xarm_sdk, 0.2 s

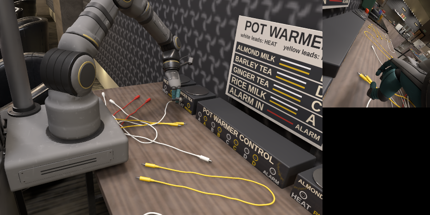R 438 111 901, 10 -5 -99, -45 -89 0, 11, tips 14 23 91, 15 56 91, 6 37 62. Base. Camera -15 -623 1301, 42 79 -45, 89 -45 5
arm.set_servo_cartesian([438.1, 111.3, 900.6, -180.0, -6.3, -27.0])
arm.set_gripper_position(118)
arm.move_thumb(13.9, 22.9, 90.5)
arm.move_index(14.5, 56.5, 91.4)
arm.move_middle(5.6, 36.9, 61.8)
base.move(0.0, 0.0, 0.0)

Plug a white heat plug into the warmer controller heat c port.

arm.set_servo_cartesian([418.4, 41.3, 898.2, -180.2, -6.2, -39.3])
arm.set_gripper_position(119)
arm.move_thumb(13.7, 23.2, 90.0)
arm.move_index(14.5, 56.6, 91.4)
arm.move_middle(5.6, 36.9, 61.9)
base.move(0.1, 0.1, 0.0)
